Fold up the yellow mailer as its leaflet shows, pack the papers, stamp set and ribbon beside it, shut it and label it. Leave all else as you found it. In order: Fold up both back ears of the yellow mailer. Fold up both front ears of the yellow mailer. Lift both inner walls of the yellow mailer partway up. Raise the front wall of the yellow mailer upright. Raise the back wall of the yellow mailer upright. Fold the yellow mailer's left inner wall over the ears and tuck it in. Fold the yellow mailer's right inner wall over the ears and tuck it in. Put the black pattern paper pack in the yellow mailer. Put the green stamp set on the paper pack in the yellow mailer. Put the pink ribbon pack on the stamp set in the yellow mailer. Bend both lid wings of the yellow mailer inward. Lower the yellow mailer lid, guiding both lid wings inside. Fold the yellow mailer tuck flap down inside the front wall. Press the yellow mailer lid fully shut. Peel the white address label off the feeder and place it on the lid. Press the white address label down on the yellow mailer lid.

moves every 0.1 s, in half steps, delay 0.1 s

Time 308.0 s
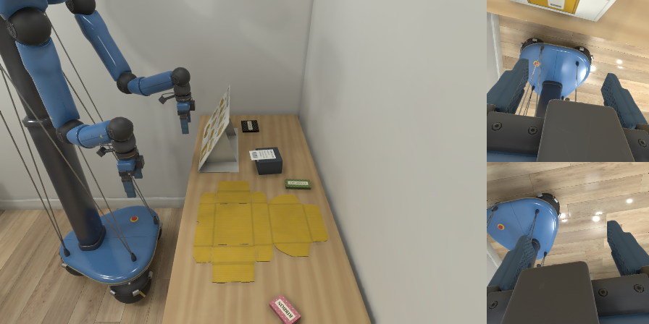C536 R407682459501600500506500400094e342649499 L438676555500600500506500400094e369638590

hold
B501498500
B504492500
B508483500
B512475499
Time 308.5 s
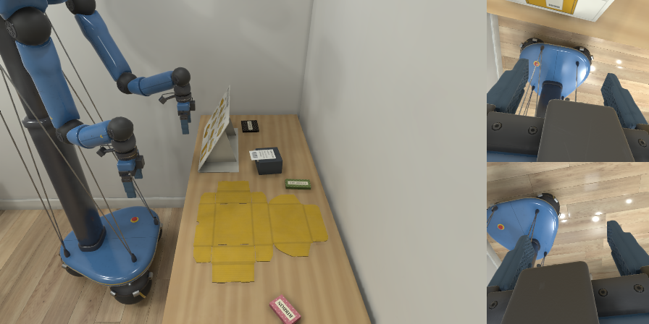C536 R408681458501600499506499400094e343649498 L439676554500600500506500400094e370638589

B516467499
B519460499
B522454499
B524450498
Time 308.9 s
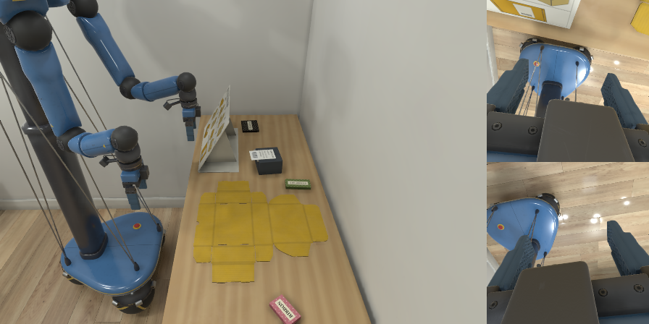C536 R416682442501600500506500400094e350649484 L448676538500600500506500400094e378638575

B526446498
B527443499
B529440499
B530439498
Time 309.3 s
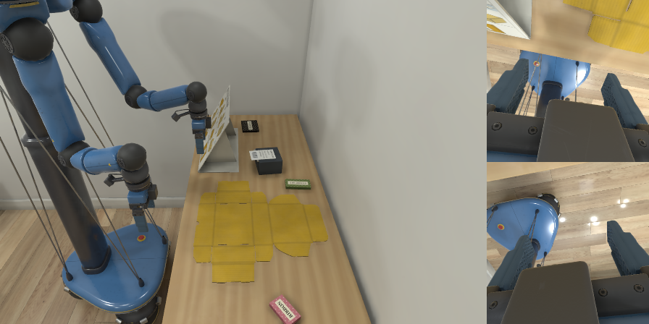C536 R429682418501600500505500400094e363649461 L461676513500600500506500400094e391638552

B529439498
B528440498
B528442498
B527446499
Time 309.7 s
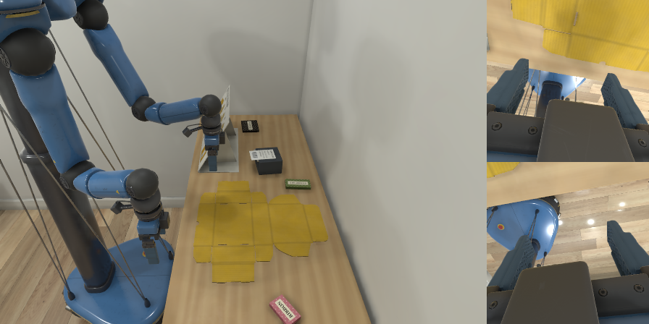C536 R443682390500600500505500400094e377649434 L476676486500600500505500400094e405638525

B524450499
B521455499
B518461499
B516468499
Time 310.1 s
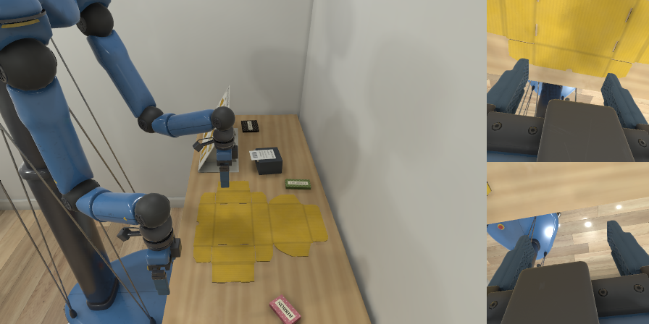C536 R455682369500600500504500400094e389649412 L487676464500600500505500400094e418638503

B512476499
B508483499
B504491500
hold
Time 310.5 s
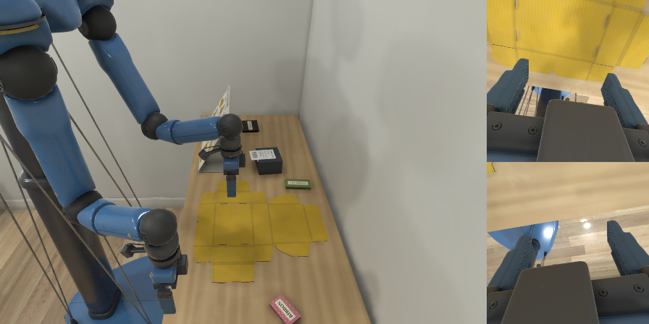C536 R460682358500600500504500400094e395649401 L492676454500600500504500400094e424638491

hold
hold
hold
hold
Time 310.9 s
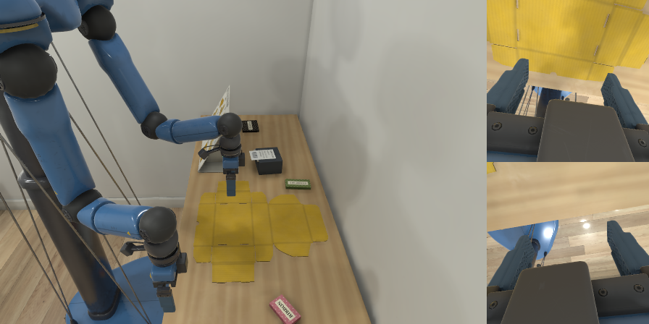C536 R459682360501600500504500400094e395649400 L492676455500600500504500400094e424638491

hold
R500506498 L500504498
R500516502e500518500 L500516502e500518500
R498532502e500536500 L498532502e500536500
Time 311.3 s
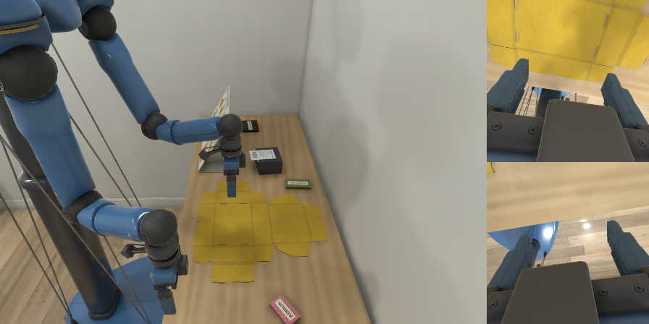C536 R460683359501600500504500400094e395649400 L492677454500600500504500400094e424638491

R498544502e500544500 L498544502e500544500
R500548500e498542502 L500548500e498542500
R502548500e498540502 L502548500e498542500
R500538498e500540500 L500540498e500540500
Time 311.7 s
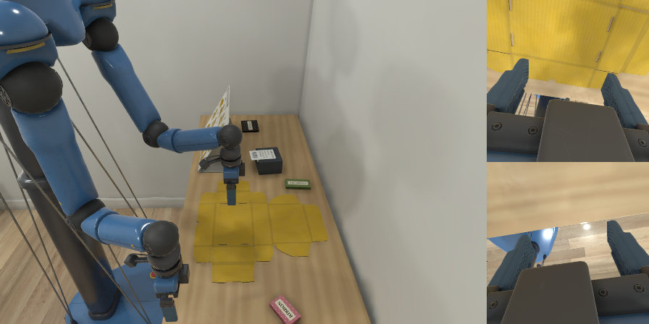C536 R459693359501600500504500400094e395658400 L492687455500600500504500400094e424647491

R500524500e504538498 L500524500e502536498
hold
hold
hold
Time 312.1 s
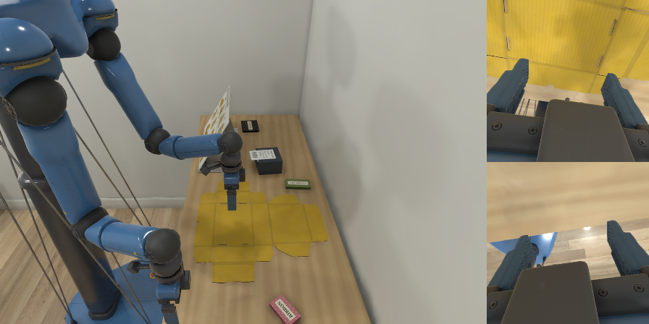C536 R460697359501600500504500400094e396665400 L492691454500600500504500400094e424654491

L498502500
hold
R508504508500500500460 L502504506500500500460
R532510532502500500460 L512514526498500500460
R559518557502500500460 L523526546498500500460
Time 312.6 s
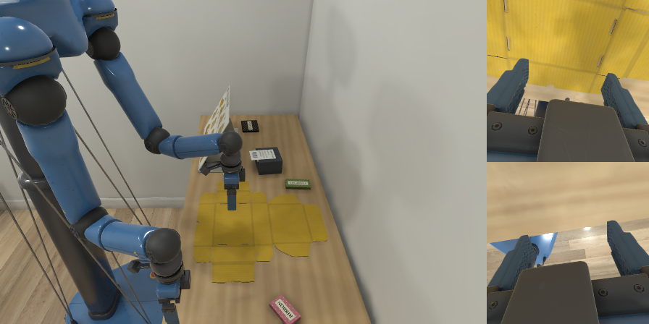C536 R460698360501600500504500400094e396664400 L492692455500600500504500400094e424654491

R575524575502500500500 L531534560496500500460
R585528583504500500460 L535538568496500500465
R587528587506500500464 L535538572496500500500
R587528587 L535538572
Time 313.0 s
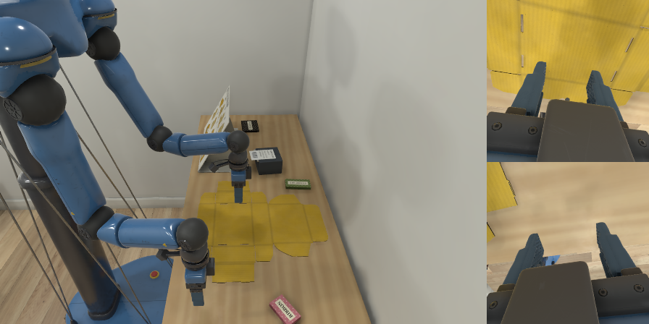C536 R476703375500600502504502400062e402664399 L499698467500600497504497400046e425654496

R587528585504502500500 L537540572498502498500
R587528585506502500500 L537540572496502498500
R587528587506500498500 L537538572
R587528585504500498500 L535536570496500500500
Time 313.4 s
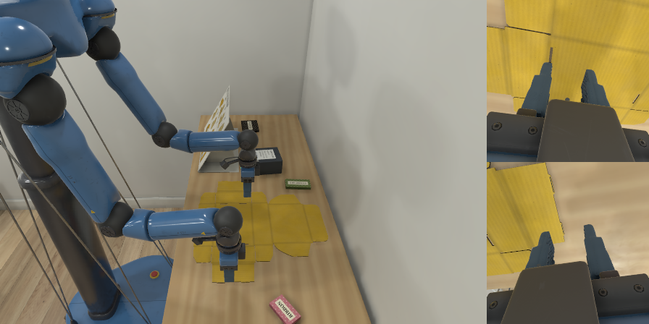C536 R495710393499600505503505400040e417661400 L507708483500600494503494400040e429653502

R585526581504500498500 L531534564
R577522575504500498500 L527530556498500498500
R563518561504500500500 L523524546498500498500
R543512543 L516516532
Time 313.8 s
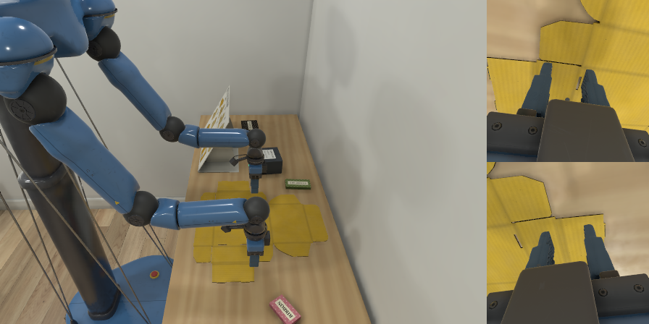C536 R513716411499600507504507400040e433654405 L514715497500600492503492400040e435650508

R520504520502500498500 L506506514
L500500502
R500500498
hold
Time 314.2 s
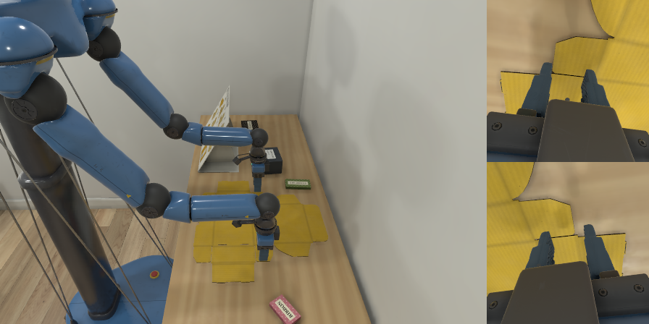C536 R519717417499600508504508400040e440650407 L517718501500600491503491400040e437649509

hold
R502522508 L500524506
R502544514 L500544508
R502546510 L502544506
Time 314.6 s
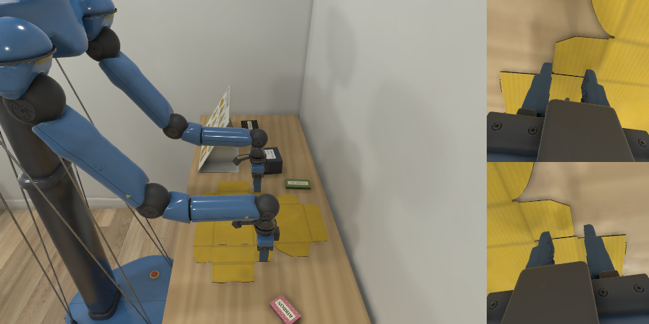C536 R519719418500600509504509400040e440650407 L516720502500600491503491400040e437649509

R502536504 L502534504
R498520502 L500518502
R498504500 L498504500
hold
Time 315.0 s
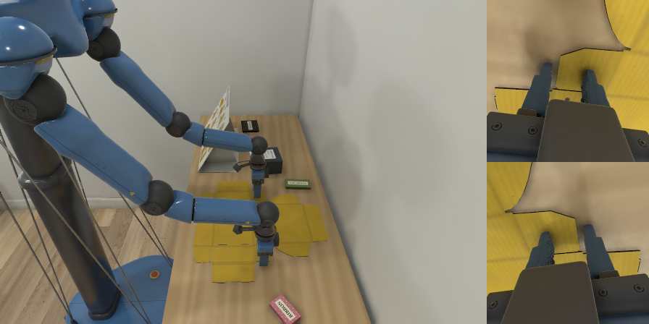C536 R520727419500600508504508400040e443648408 L517727503500600491503491400040e439647510

hold
R498506500 L500506500
R498508500 L500508500
R498510500
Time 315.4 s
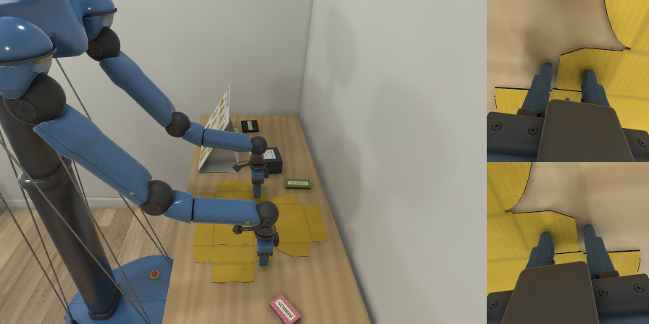C536 R520727419500600508504508400040e443648408 L516727503500600492503492400039e439647510

L500510500
hold
hold
R500506512 L502506488
R500502522 L504502478
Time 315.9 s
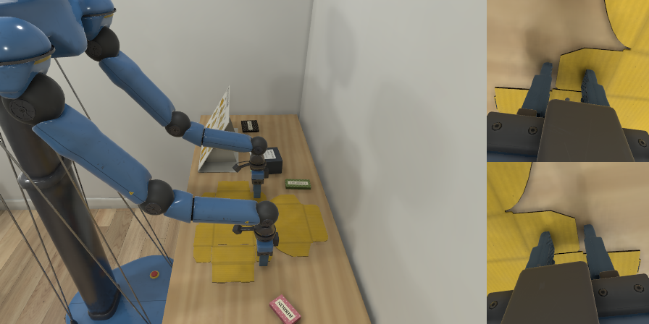C536 R520727419500600508504508400040e443648408 L516727503500600492503492400039e440647510

R502488522 L504488480
R502472512 L502472488
R500460516 L500460484
R496458522504500500500 L500458478
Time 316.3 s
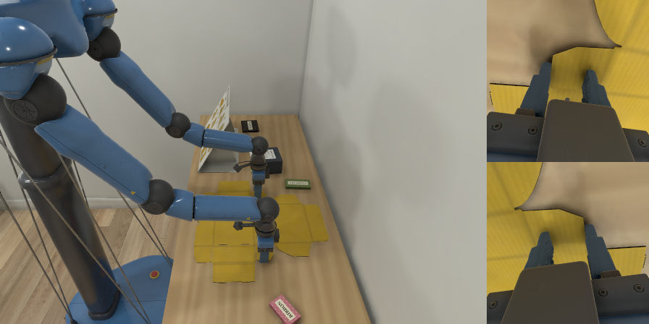C536 R520725422500600507503507400042e442648409 L517725500500600493504493400042e439647509

R496454534510500500500 L502456466490500500500
R497456548514500500500 L501456452484500500500
R497472564518500502500 L503470436482502498500
R497490574520500502500 L503490426480502500500
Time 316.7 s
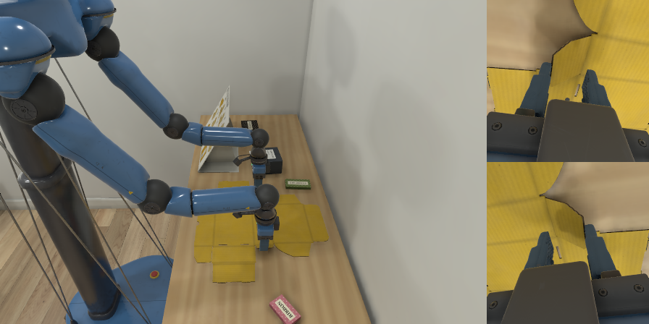C536 R520714427501599512503512401042e441649410 L517714495501599488504488401042e438648507

R497514576522500502500 L503514422478500500500
R497538568520498504500 L503538430480500500500
R497558558520500506500 L501558442480500502500
R499570544520500506500 L501570456480500504500
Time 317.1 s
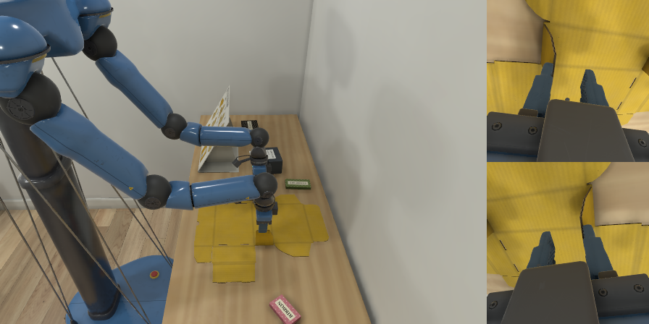C536 R519709442501597524504524403037e442647413 L518709480503597476503476403037e439647504

R502568532518500502500 L506568466482502502500
R504538524516500498500 L506538476484500496500
R494520512 L496518488
L492502496
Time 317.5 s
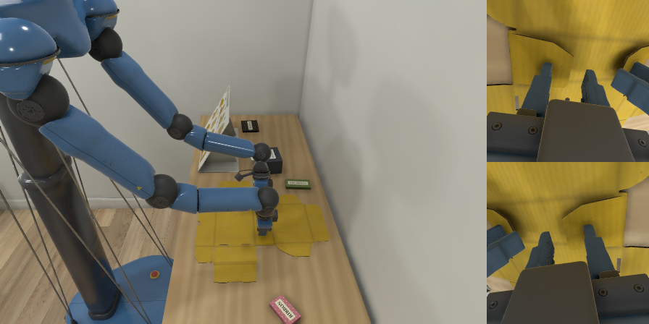C536 R520723450498593536503536407040e444647414 L519723472501593464504464407040e441646504

R494504504 L494506496
R502504502 L502504498
R504484498498500500500 L504484502502502502500
R502458494494500500500 L502458506506502502500
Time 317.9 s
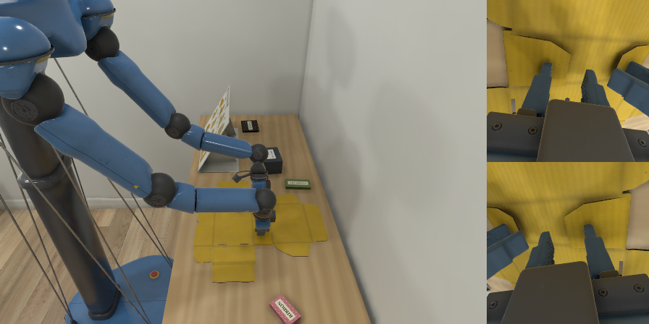C536 R518723450499593537503537407040e444646414 L517723472502593463503463407040e441645504

R500442492490500500500 L500442508510500500500
R498438492490500500500 L496438508510500500500
R498436496 L496436504
R492440494498500500500 L492440506502500500500
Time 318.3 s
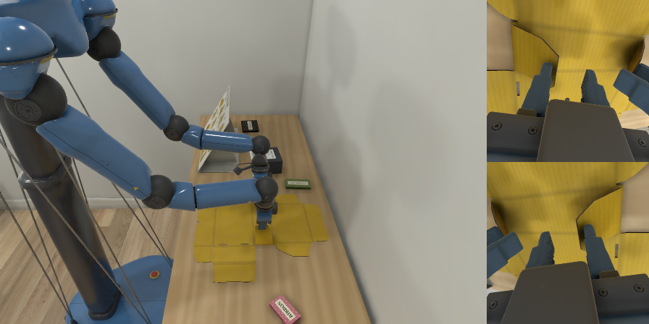C536 R519712449499595531503531405040e442648414 L518712473501595469503469405040e439647503

R458464473494500500500 L456464525506500500500
R417490447490500500500 L417490547510500502500
R395504435488500500500 L391504557512500502500
R391510431488500500500 L385510560512500500500
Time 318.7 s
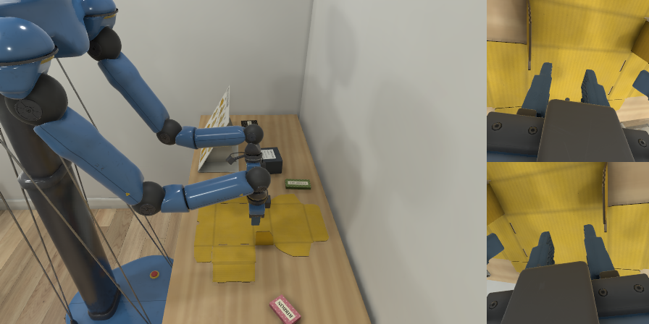C536 R510704443499596527503527404040e432654412 L509704479501596473503473404040e429654505

R393528433486500500500 L387528558512500502500
R399546435486500500500 L395546555514500502500
R407558439488500500500 L405558553514500502500
R415560443488500500500 L411560549512500502500
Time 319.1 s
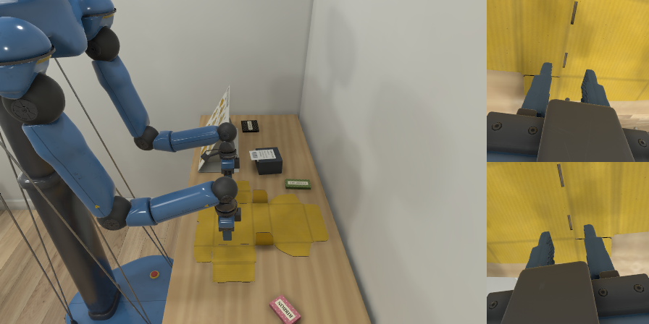C536 R487709428500598517503517402040e409663406 L484709491501598483503483402040e405663509

R427552453488500502500 L423552541510500502500
R443540463490500500500 L440540533508500500500
R468522478 L466522518506500500500
R490508494
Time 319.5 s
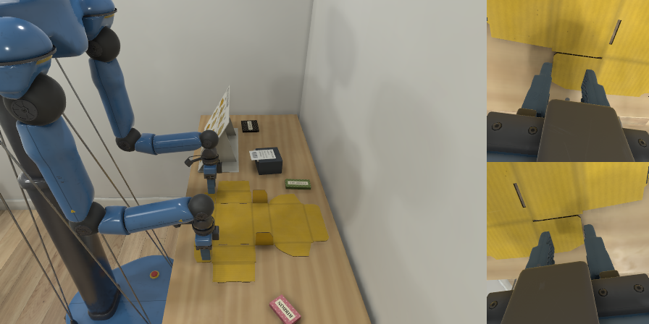C536 R471720418500600509503509400040e391665404 L468720501501600490503490401040e388665511

L502502500
hold
hold
hold
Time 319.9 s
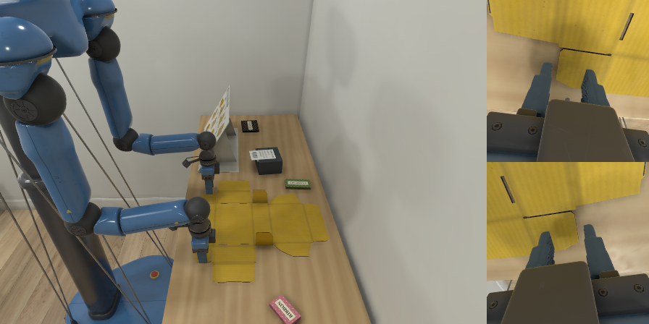C536 R470721417500600509503509400040e390665403 L467721501500600491503491400040e386665511

L496498500
R498498502
L500500502
hold
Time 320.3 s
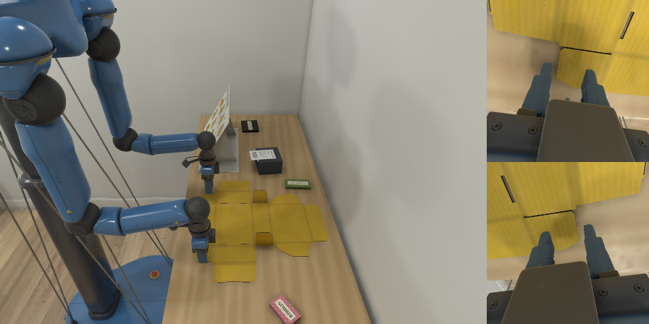C536 R469721417500600509503509400040e390665403 L466721501501600491503491400040e386665511

L500500500
hold
R500508500 L500508500
R500522502500498502500 L500522498
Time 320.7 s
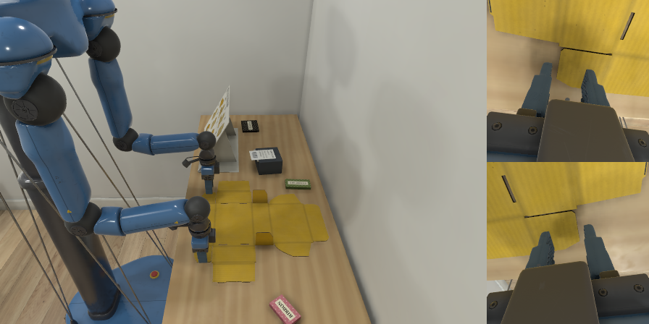C536 R469721417500600509503509400040e390665403 L466721502500600491503491400040e386665511

R500530502 L502528498
R502528502 L502526498
R500518508 L500516492
R498506518 L500506482
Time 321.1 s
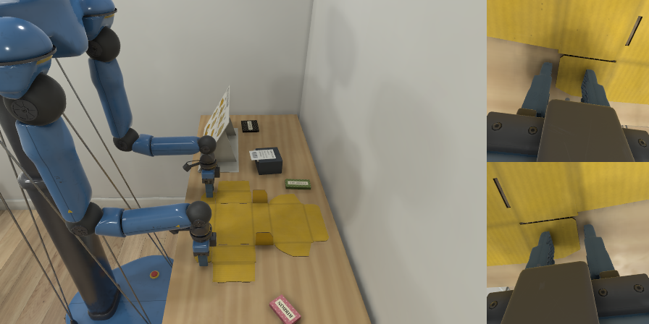C536 R470727418499600509504509400040e391665404 L467727501500600491503491400040e387665511

R498496520 L500494480
R498482514 L502480486
R500466512 L502466488
R498460518 L502460484
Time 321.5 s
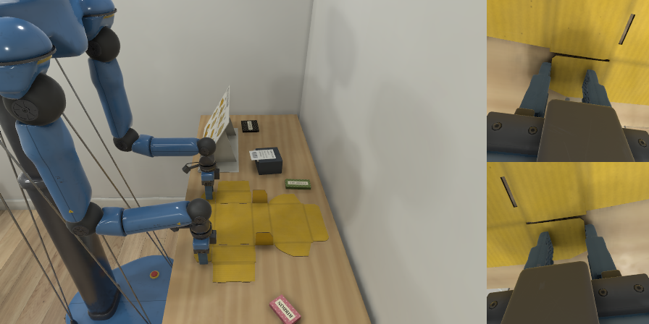C536 R469725420499600507503508400043e391665404 L466725499500600493503493400042e387665511

R498458528506498500500 L502458472494500500500
R499454540512498500500 L501454460488500500500
R497462556518500502507 L501462444482500500507
R497480570520500502500 L503478430478500500500
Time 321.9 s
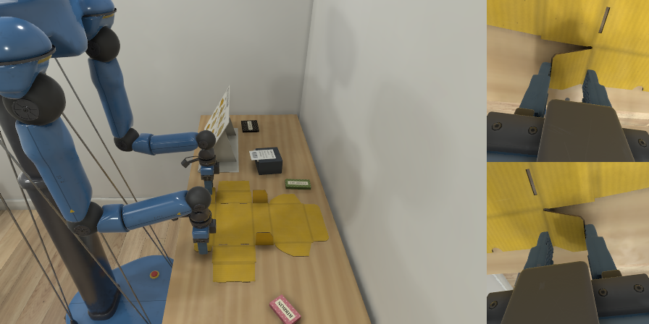C536 R469715424500600510504510401043e392665404 L467715495501600491504491401042e388665511

R497502576522498502500 L503500424476500500500
R497526574524498504500 L503526426476500500500
R497548566524498504510 L503548436478500500500
R497566554522500504500 L503564448480500502500
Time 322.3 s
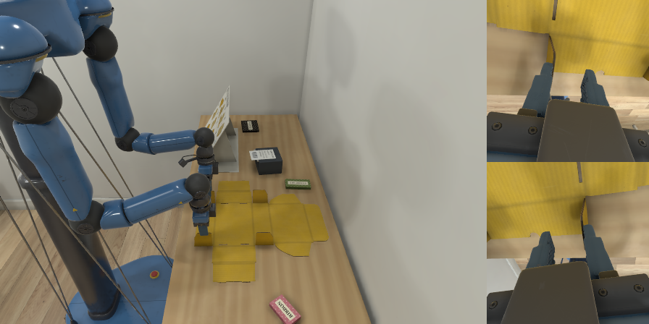C536 R469709439500598522504522402038e394664405 L467709480502598478504478403037e390664510

R496582536518500502495 L502574464482500502500
R504558528520498498500 L510546470480502498500
R498530516514500498500 L500528482486500498500
R494510508 L494510492
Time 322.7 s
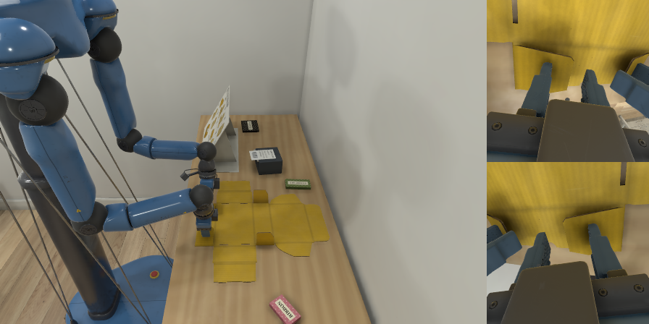C536 R469722448498594535503535406044e393665404 L468722471500594465504465406040e389665510

R494504494 L494504486
R500508474 L500508468
R504494470 L504494468502502500500
R504470478496500502500 L504470484504502500500
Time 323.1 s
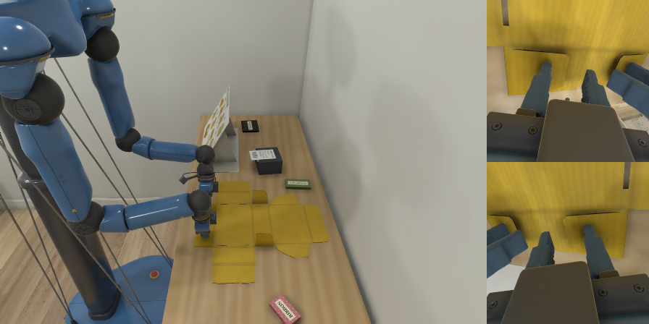C536 R468723446499593537504537407040e392665404 L467723468502593463504463407041e390665510

R504450486492500500500 L504448500506500500500
R500440490490500500500 L500440506508500502500
R498436496492500500500 L498438506508500502500
R500436500 L498436504
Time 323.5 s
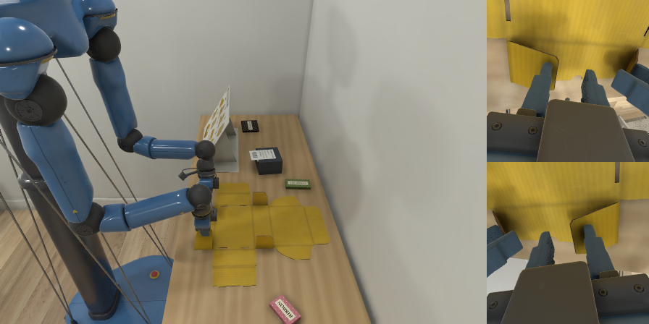C536 R469714442498595532503532405040e392665404 L468714466501595468504468405040e391665509

R514450478496498500500 L510450526504500500500
R537478435492500500500 L531478566508500500500
R555500407490500500500 L547500595510500502500
R561508397488500500500 L551510607512500502500
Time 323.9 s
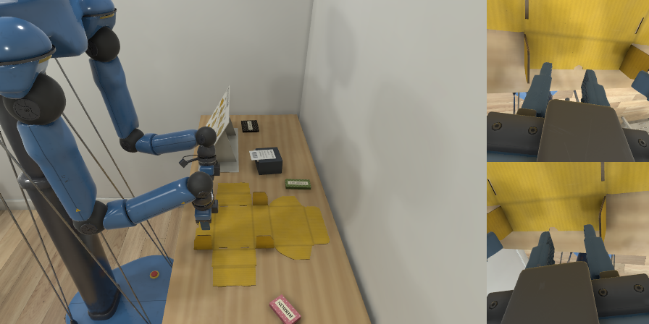C536 R472704436499596528504528404040e396665405 L471703474501596472504472404040e394664509

R561520397486500500500 L549520607514500500500
R557538401486500498500 L545536603514500500500
R553550407486500498500 L543550597514500500500
R549558411486500498500 L541558591514500500500
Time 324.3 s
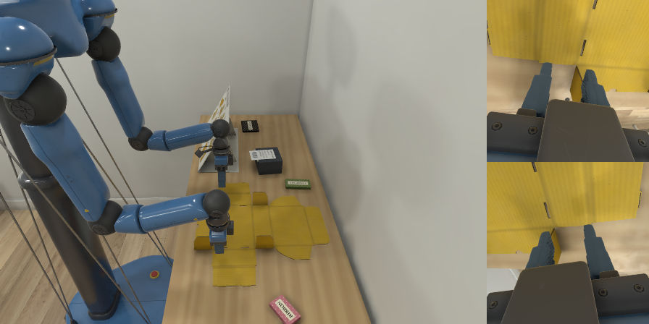C536 R485708414499598519504519402040e407663403 L482708497501598481504481402040e402663511

R543556421486500498500 L537556582514500500500
R535548438488500500500 L531548568512500500500
R525532458492500500500 L521532544508500500500
R510514480 L508514518
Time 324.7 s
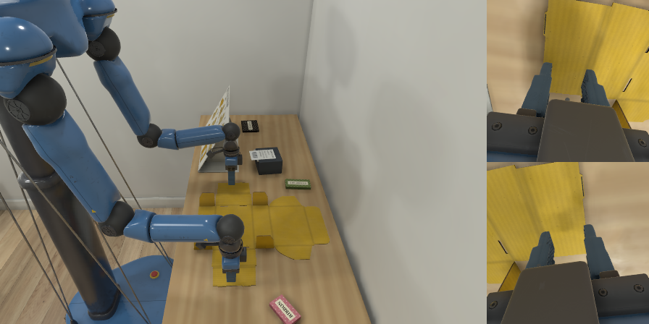C536 R494720397499599510504510401040e416661400 L490720514500599490504490401040e410661513

R500502496
hold
L498500500
R500508504500500498500 L500508502
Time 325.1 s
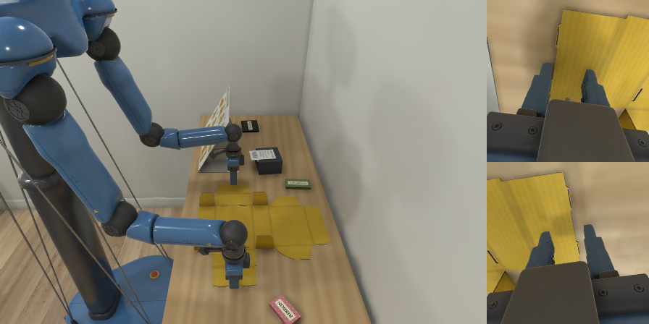C536 R496721394499600509504509400040e417661400 L491721517500600491504491400040e412661514

R500522508 L498522504
R500528510 L498528504
R498526508 L496526504
R498518514 L498518492
